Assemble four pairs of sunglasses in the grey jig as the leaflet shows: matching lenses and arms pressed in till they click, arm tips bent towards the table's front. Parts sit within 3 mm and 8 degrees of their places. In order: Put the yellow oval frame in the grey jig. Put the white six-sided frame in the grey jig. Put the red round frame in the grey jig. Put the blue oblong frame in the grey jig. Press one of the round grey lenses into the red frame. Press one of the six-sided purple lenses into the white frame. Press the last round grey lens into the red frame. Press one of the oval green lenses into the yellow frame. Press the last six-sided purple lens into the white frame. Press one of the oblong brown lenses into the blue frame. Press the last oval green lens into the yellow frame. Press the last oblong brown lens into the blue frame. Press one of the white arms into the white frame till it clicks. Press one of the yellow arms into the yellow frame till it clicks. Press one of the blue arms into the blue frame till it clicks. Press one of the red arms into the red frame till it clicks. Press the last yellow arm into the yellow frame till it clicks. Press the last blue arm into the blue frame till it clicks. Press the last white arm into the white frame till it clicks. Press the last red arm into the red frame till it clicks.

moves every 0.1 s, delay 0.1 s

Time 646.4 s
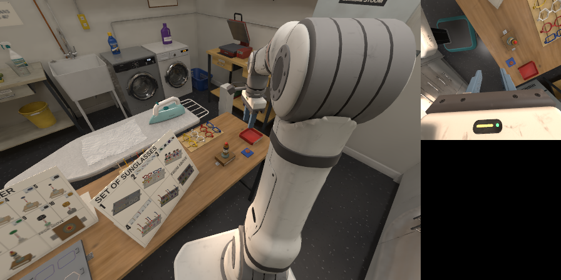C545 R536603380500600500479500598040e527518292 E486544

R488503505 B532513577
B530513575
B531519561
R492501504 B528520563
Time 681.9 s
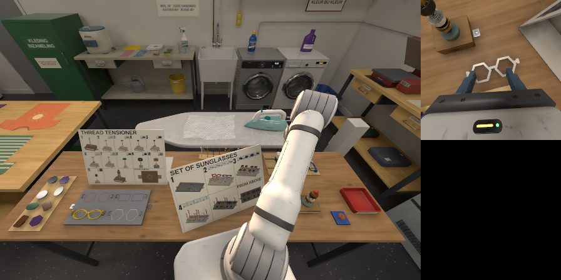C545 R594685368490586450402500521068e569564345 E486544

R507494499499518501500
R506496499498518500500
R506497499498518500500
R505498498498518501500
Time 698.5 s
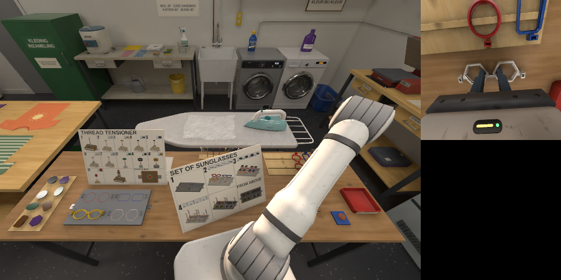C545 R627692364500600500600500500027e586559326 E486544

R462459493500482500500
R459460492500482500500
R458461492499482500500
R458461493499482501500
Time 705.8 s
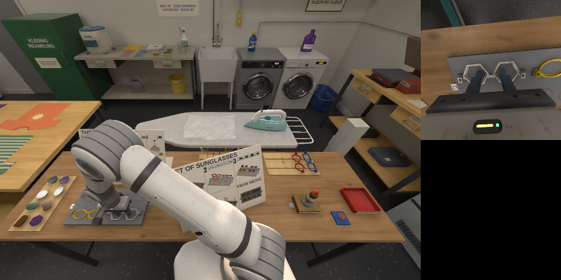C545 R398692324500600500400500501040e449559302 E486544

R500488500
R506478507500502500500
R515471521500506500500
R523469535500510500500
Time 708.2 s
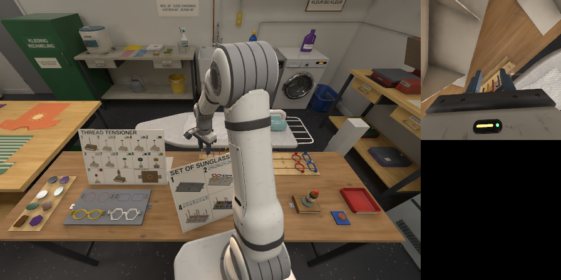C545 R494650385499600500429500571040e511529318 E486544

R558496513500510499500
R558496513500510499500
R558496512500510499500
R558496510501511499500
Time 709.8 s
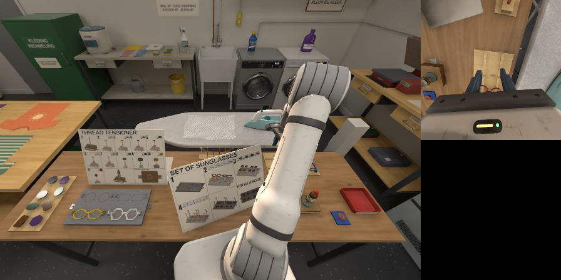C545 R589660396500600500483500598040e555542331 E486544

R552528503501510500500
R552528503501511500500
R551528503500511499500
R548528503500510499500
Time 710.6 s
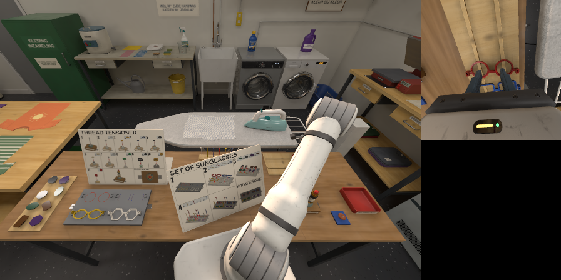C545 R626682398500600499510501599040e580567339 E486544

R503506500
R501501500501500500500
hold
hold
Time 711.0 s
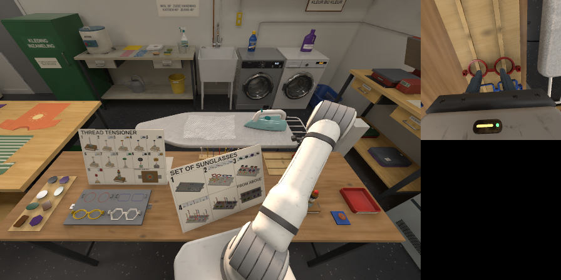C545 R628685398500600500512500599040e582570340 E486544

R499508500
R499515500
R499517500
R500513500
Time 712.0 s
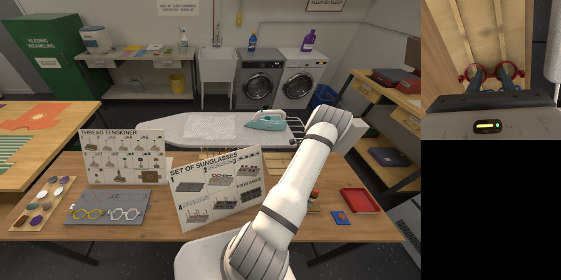C545 R628692398500600500512500599040e583574342 E486544

hold
hold
hold
hold
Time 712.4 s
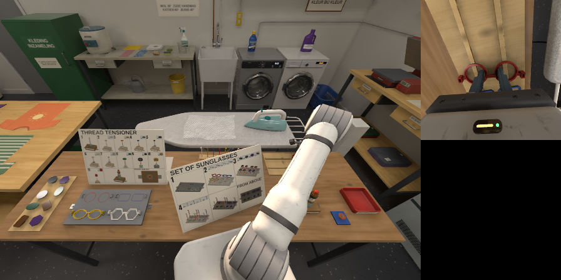C545 R628692398500600500512500599030e583574342 E486544

hold
hold
hold
R500492500
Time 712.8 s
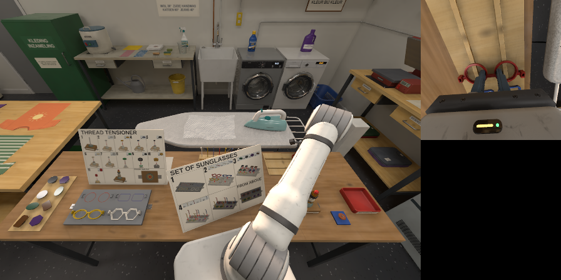C545 R628691398500600500511500599025e583574342 E486544

R498482499500499500500
R486468499500496500500
R472460497500493500500
R462457497500491500500
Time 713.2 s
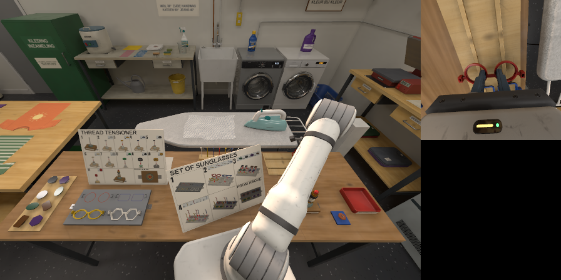C545 R624683398500600500508500600025e580569340 E486544

R459458496499491500500
R458459496499491500500
R458459496500491501500
R458460496500491501500
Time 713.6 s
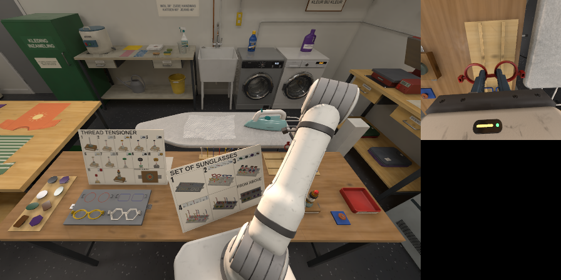C545 R607665396501600500495500600025e568552335 E486544

R458460496500492501500
R457460496499491500500
R457459496499491500500
R458460496500491501500
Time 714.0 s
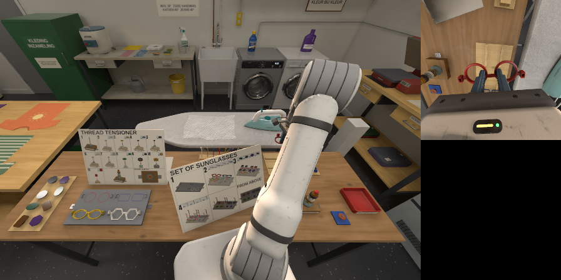C545 R590649394501600500482500598025e556539327 E486544

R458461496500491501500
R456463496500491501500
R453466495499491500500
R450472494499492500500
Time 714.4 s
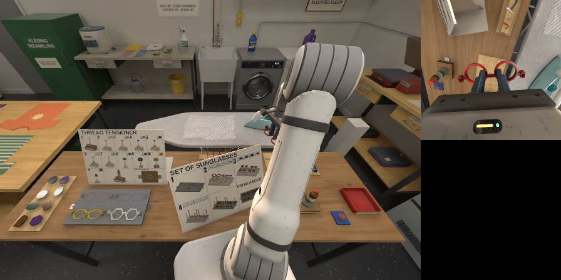C545 R572633393500600500469500595025e544529318 E486544

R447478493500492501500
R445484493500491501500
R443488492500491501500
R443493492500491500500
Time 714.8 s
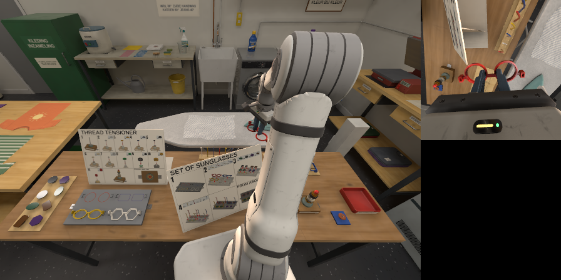C545 R549624390500600500458500591021e534524310 E486544

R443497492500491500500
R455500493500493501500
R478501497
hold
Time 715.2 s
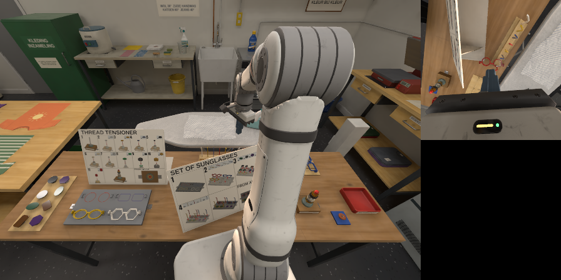C545 R529623387501600500448500585000e527521305 E486544

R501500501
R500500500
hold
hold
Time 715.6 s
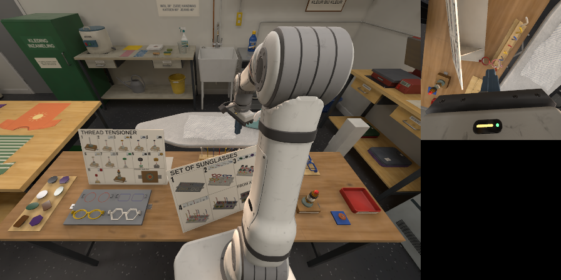C545 R529623387500600500448500585000e527521305 E486544

R501500505500497500526
R500501511499493501500
R501503518498488502500
R502505522498485503500
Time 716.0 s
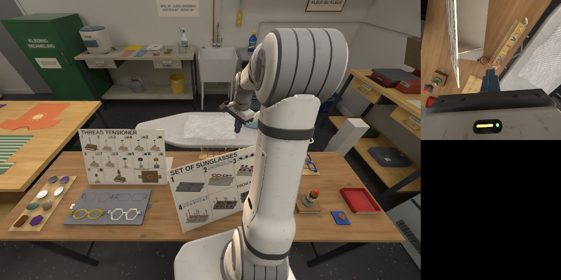C545 R529623390499600499443500582003e527522307 E486544

R502505524498483503500
R501505524497482503500
R501506524497482502500
R502507524497482502500
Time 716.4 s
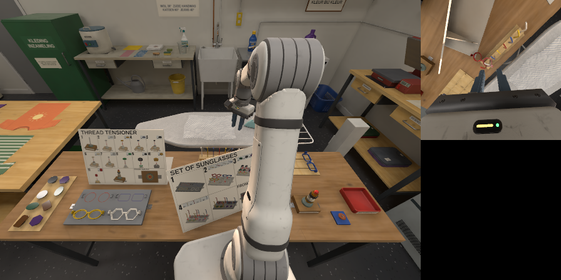C545 R529625400495600495424500565026e528527318 E486544

R502507523497482502500
R502508522497483502500
R503509520497483502500
R503510519497482502500
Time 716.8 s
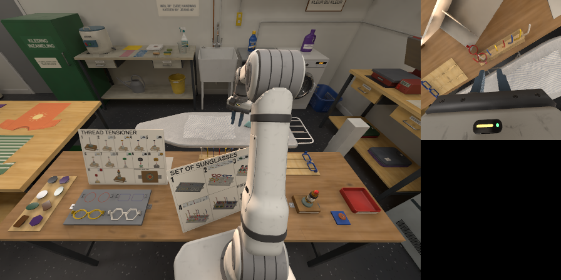C545 R530629409495599489410500544026e529534329 E486544

R503511518496482502500
R504513517496482501500
R504515515496483501500
R505517512496483501500
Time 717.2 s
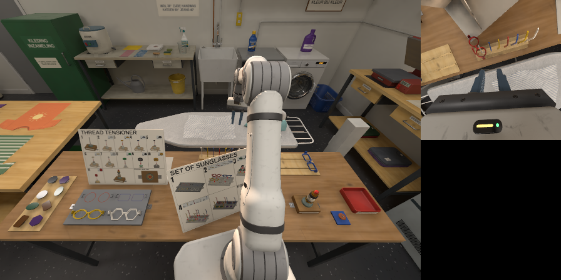C545 R532634417496598482402500519026e529543339 E486544

R505521508496483500500
R506526504496482500500
R507532499496482500500
R509538495496483499500
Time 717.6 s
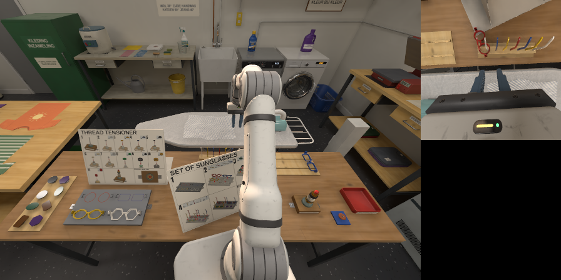C545 R534643420501597475400500494026e529551347 E486544

R509545492496485499500
R508547490497487499500
R507545490498491499500
R505538490499494499500
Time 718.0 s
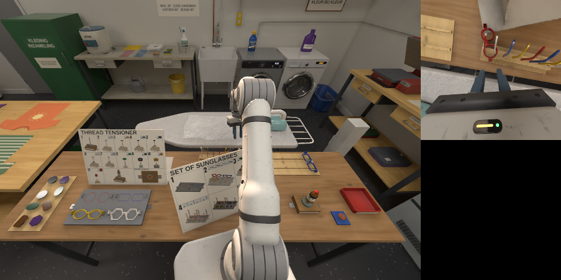C545 R538662416508595471404500473026e529559353 E486544

R503528491500497500500
R502519494
R502510497
hold
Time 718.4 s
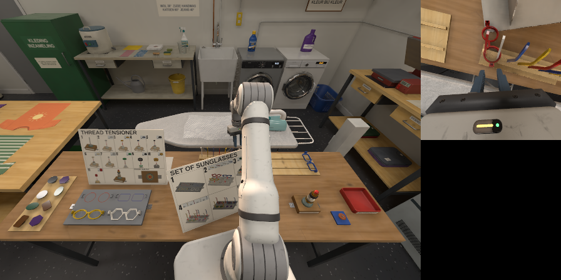C545 R539673414509595471405500470026e530562355 E486544

hold
hold
R499504498502500497500
R499510496505500495500
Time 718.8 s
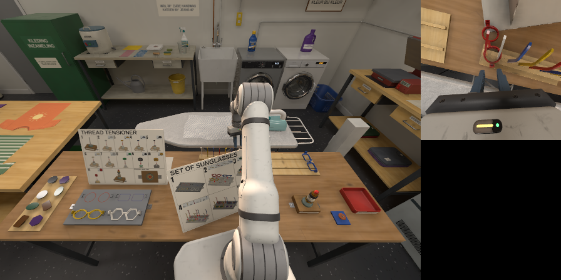C545 R539673414510595471405500470026e530563356 E486544

R499515493507501494500
R500518493507501494500
R501517495
R502515497
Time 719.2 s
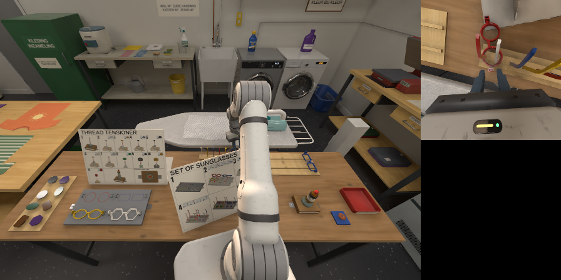C545 R539680411517596479405511471026e527561355 E486544

R502508498
hold
hold
R500500500
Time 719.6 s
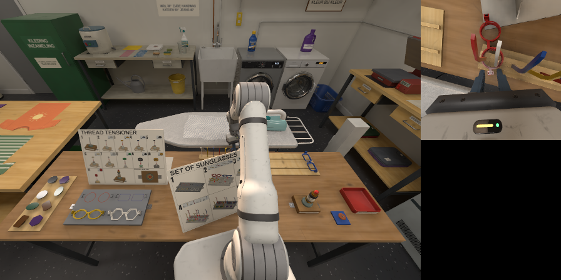C545 R539683411518596479405511471026e527562355 E486544

R500500500500500500474
R500500500
hold
hold
hold
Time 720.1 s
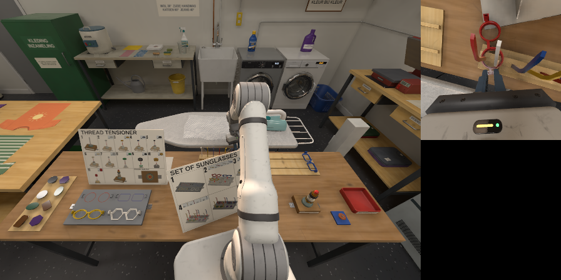C545 R539683411518596479405511471013e527562355 E486544

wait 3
R500497501
R500494503
R500489503
R500484501
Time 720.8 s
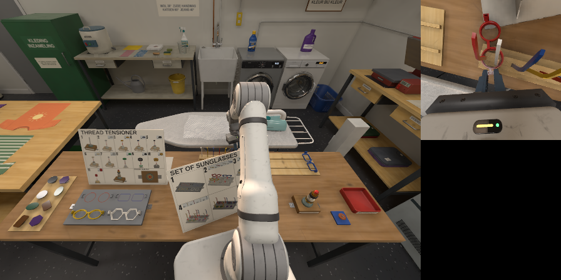C545 R539682411518596480405511471012e527562355 E486544

R500479500
R500477499
R500477499
R500478499
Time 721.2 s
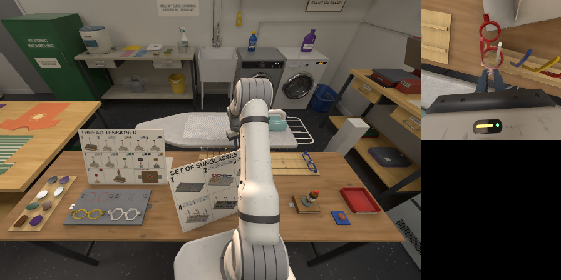C545 R539674411518596480405511471012e527558352 E486544

R500481499
R500483498
R500485496
R500486494
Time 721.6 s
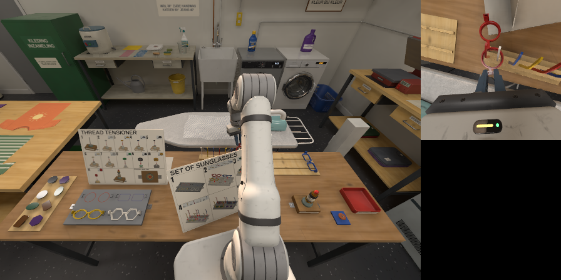C545 R539666411517596480405511471012e527553349 E486544

R500487492
R500486491
R499487490
R499486490
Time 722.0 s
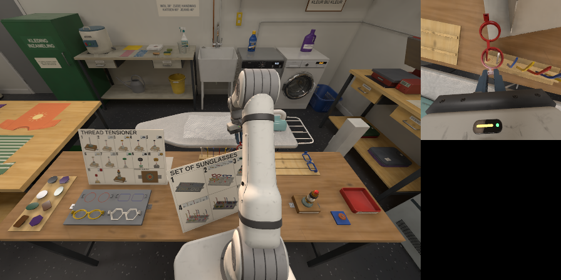C545 R539660408518596480405511471012e527549345 E486544

R500486489
R500485490
R500484492
R500483496
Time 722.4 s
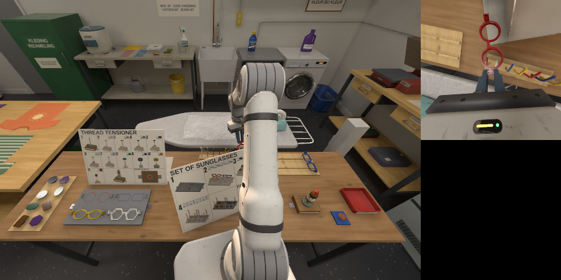C545 R539655404518596480405511471012e527544340 E486544

R500488498
hold
hold
hold
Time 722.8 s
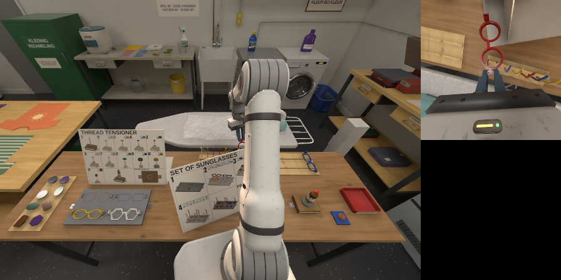C545 R539650403518596480405511471012e527541338 E486544

R510500501
R522500502
R535500503498502500500
R543501504496504500500
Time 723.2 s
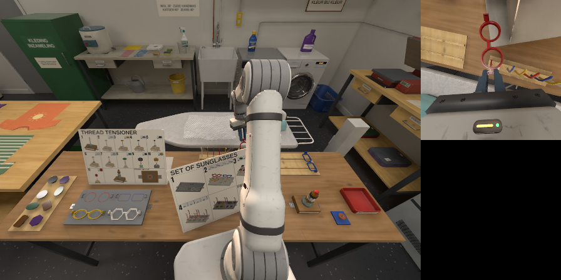C545 R543650403518596479405511471012e529542338 E486544

R547504505494505501500
R549508506493506501500
R548512507493506501500
R547516509493506501500
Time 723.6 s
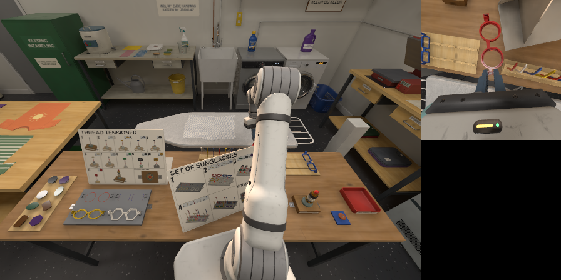C545 R562651405514595471403508477012e539548344 E486544

R544521511492506501500
R541526512492506501500
R536531513493506501500
R532535513493507501500
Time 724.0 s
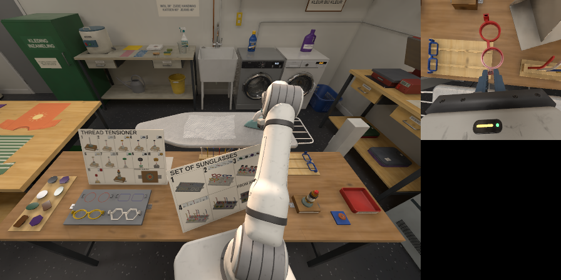C545 R580660409509591459401504485012e551565353 E486544

R528539512493507501500
R523543510493506501500
R517541507494504500500
R510537504496502500500
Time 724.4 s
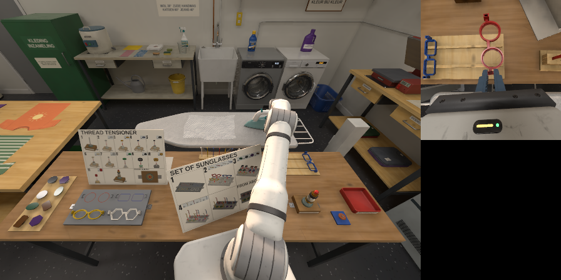C545 R592676414503586449400500495012e560593362 E486544

R505528502499501500500
R502520500
R501510500
R500504500
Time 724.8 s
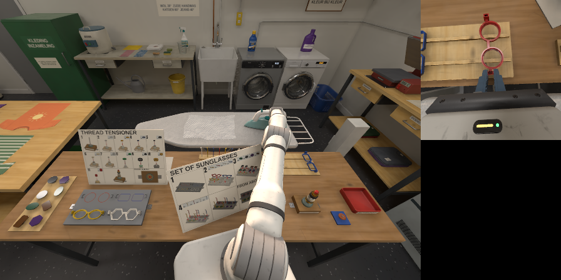C545 R595688415502584446400500497012e562611364 E486544

hold
hold
R500501498
R500504497
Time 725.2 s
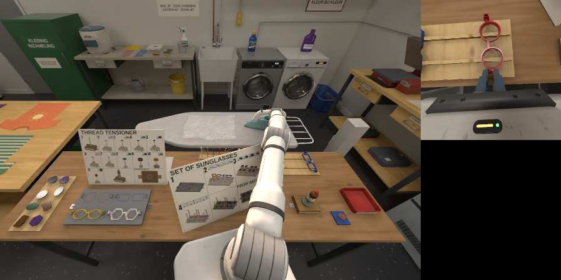C545 R595689415502585447400500497012e562612364 E486544

R500505497
R500504498
R500502498
hold
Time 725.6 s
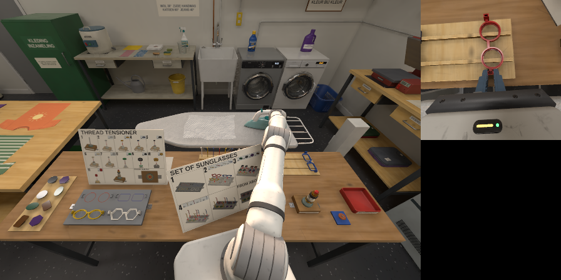C545 R595691414502585447400500497012e562611364 E486544

hold
hold
R500500500500500500528
hold
hold
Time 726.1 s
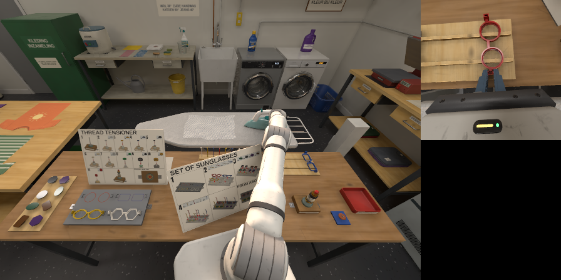C545 R595691414502585447400500497012e562611364 E486544

hold
hold
hold
R500493500
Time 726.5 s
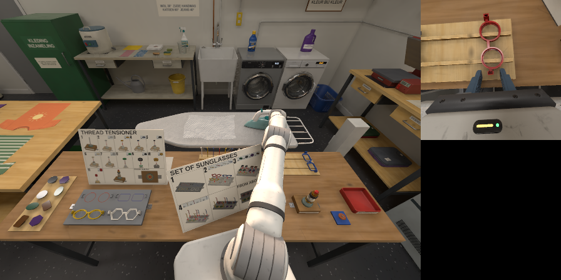C545 R595691414502585447400500497040e562611364 E486544

R500481500
R500476499502504498500
R500482497505511494500
R500490495507517491500
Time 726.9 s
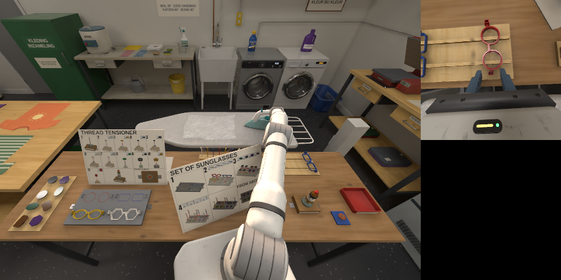C545 R595685414502585447400501499040e562605363 E486544

R500495493508519490500
R499497491508520490500
R499498490508520491500
R500498490508520491500
